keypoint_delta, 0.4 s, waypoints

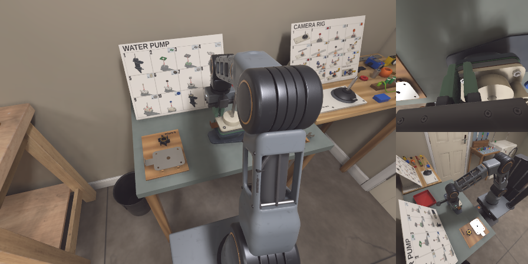R 75 492 539, 0 100 0, 96 0 28, 9. Base. Head -14 49. Camera 590, 0 75 66, 100 0 0

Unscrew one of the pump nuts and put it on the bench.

R492500493517500490481500508 B500500500
